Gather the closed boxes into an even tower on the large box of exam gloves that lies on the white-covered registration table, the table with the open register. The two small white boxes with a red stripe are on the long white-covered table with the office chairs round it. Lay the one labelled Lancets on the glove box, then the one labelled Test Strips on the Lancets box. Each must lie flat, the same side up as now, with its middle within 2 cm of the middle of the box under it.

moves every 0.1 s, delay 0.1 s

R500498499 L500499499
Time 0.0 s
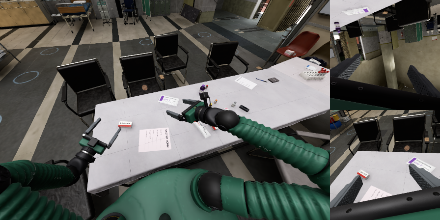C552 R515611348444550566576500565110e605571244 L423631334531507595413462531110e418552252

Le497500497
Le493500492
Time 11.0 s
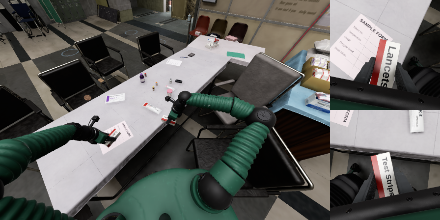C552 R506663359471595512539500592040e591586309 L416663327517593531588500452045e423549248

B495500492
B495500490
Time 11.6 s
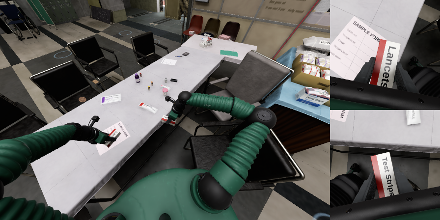C552 R506663359471595512539500592040e591586309 L416663327517593531588500452045e423549248

B491500484
B491500484
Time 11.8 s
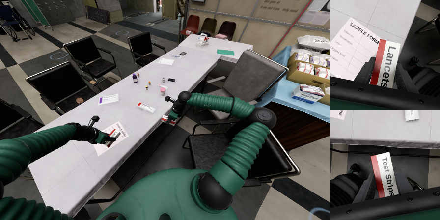C552 R506663359471595512539500592040e591586309 L416663327517593532588500452045e423549248

B490500484
B490500483
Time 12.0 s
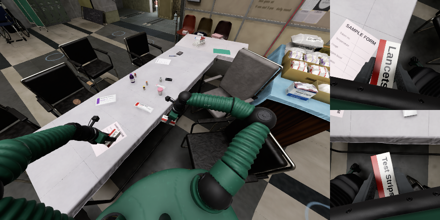C552 R506663359471595512539500592040e591586309 L416663327517593531588500452045e423549248

B490500482
B490500482
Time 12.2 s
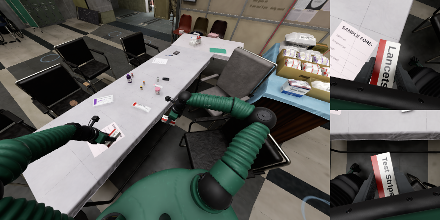C552 R506663359471595512539500592040e591586309 L416663327517593531588500452045e422549248

B490500483
B490500484
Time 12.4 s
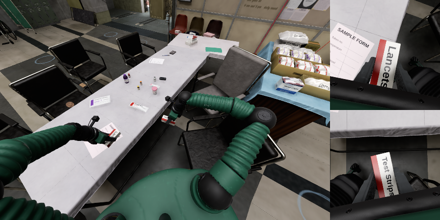C552 R506663359471595512539500592040e591586309 L415663327517593531588500452045e422549248

B490500484
B491500484
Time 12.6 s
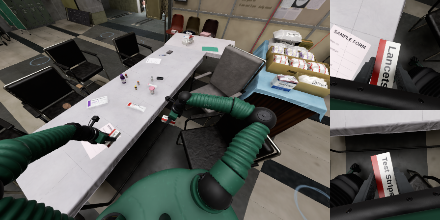C552 R506663359471595512539500592040e590586310 L415663327517593531588500452045e422549248

B492500485
B492500486
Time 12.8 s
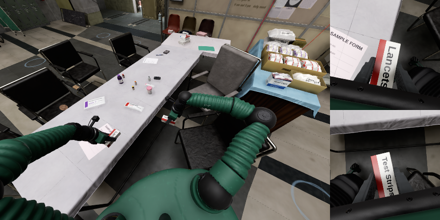C552 R506663359471595512539500592040e591586309 L415663327517593532588500452045e422549248

B492500486
B493500488
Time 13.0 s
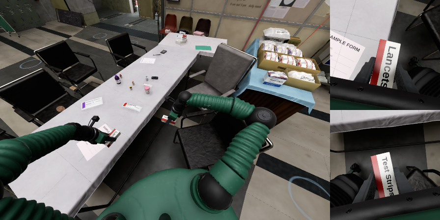C552 R506663359471595512539500592040e591586309 L416663327517593531588500452045e422549248

B494500489
B494500490
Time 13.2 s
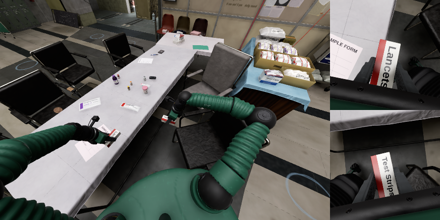C552 R506663359471595512539500592040e591586309 L415663327517593532588500452045e422549248

B495500492
B496500494
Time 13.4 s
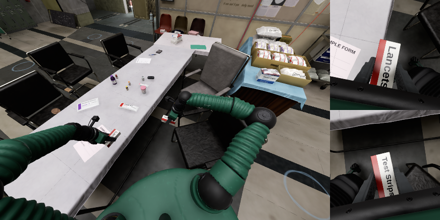C552 R506663359471595512539500592040e591586309 L415663327517593531588500452045e422549248

B497500496
B499500497
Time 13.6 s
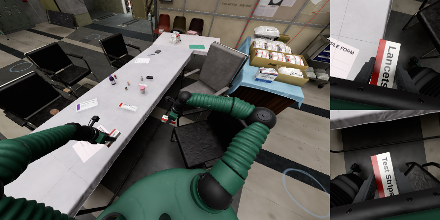C552 R506663359471595512539500592040e591586309 L415663327517593532588500452045e422549248

hold
B500500499
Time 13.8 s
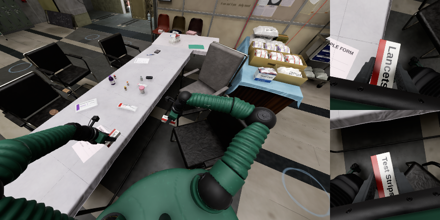C552 R506663359471595512539500592040e591586309 L415663327517593532588500452045e422549248

B499500499
hold
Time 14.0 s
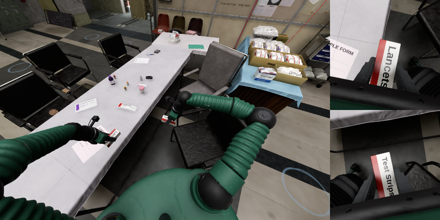C552 R506663359471595512539500592040e591586309 L416663327517593531588500452045e423549248

B499500499
B498500498
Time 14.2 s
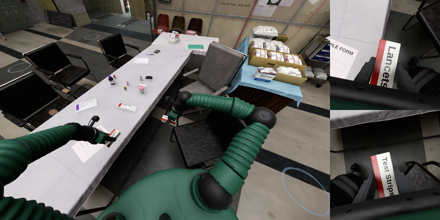C552 R506663359471595512539500592040e591586309 L416663327517593532588500452045e422549248

B498500497
B498500496
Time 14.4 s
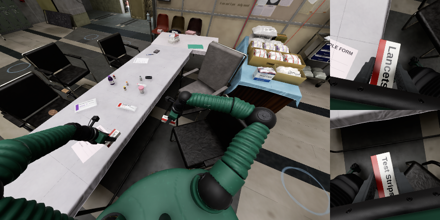C552 R506663359471595512539500592040e591586309 L416663327517593532588500452045e423549248

B498500495
B497500495
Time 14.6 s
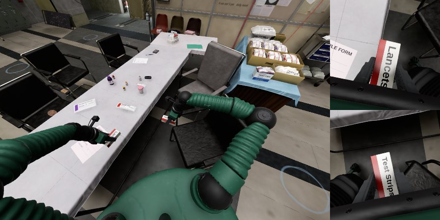C552 R506663359471595512539500592040e591586309 L416663327517593532588500452045e422549248

B497500495
B497500495
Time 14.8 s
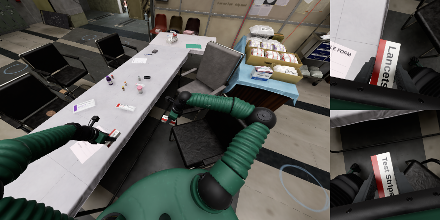C552 R506663359471595512539500592040e591586309 L416663327517593531588500452045e422549248

B497500494
B496500493
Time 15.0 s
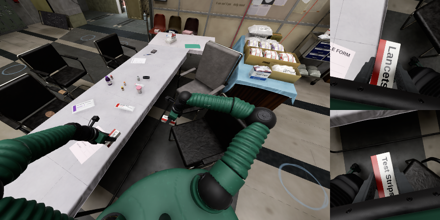C552 R506663359471595512539500592040e591586309 L416663327517593532588500452045e423549248

B496500493
B496500493
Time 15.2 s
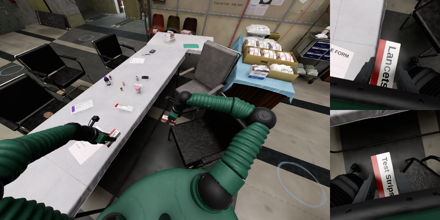C552 R506663359471595512539500592040e591586309 L416663327517593531588500452045e422549248

B495500492
B495500492
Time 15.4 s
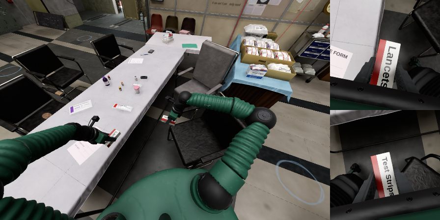C552 R506663359471595512539500592040e591586309 L416663327517593531588500452045e422549248

B501500501
hold
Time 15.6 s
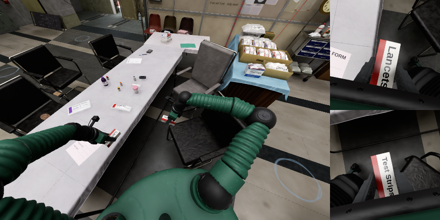C552 R506663359471595512539500592040e590586310 L415663327517593532588501452045e422549249

hold
hold
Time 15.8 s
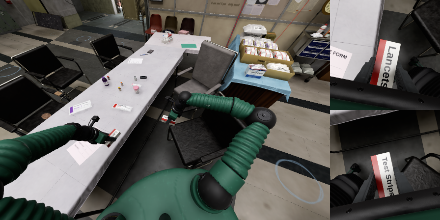C552 R506663358471595511539501592040e591586308 L416663327517593531588500452045e423549248

hold
hold
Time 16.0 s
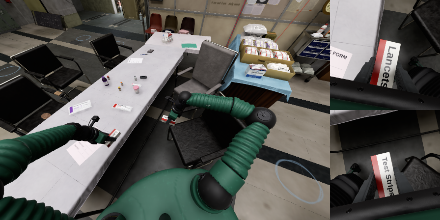C552 R506663359471595512539500592040e591586309 L416663327517593532588500452045e422549248

hold
hold
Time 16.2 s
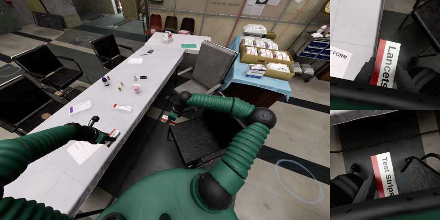C552 R506663359471595512539500592040e591586309 L415663327517593532588500452045e422549248

hold
hold
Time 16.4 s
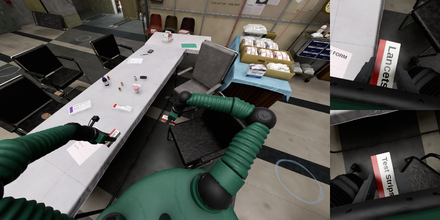C552 R506663359471595512539500592040e591586309 L416663327517593531588500452045e423549248

hold
hold
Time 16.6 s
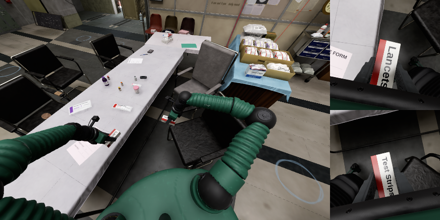C552 R506663359471595512539500592040e591586309 L416663327517593532588500452045e422549248

hold
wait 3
B501500502
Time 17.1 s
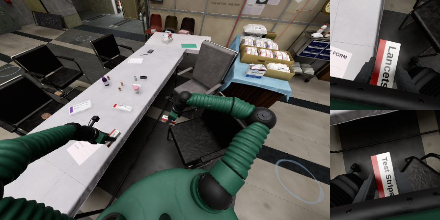C552 R506663359471595512539500592040e591586309 L415663327517593532588500452045e422549248

B504500506
B505500509
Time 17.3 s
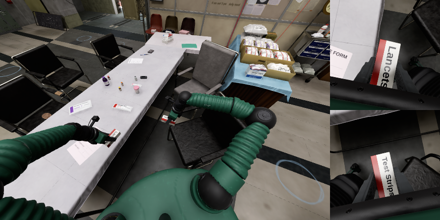C552 R506663359471595512539500592040e591586309 L415663327517593532588500452045e422549249

B504500508
B499500498
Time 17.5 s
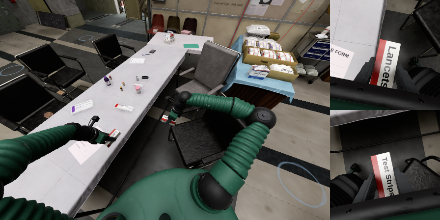C552 R506663359471595511539500592040e591586309 L416663327517593531588500452045e423549248

B494503492
B487508489
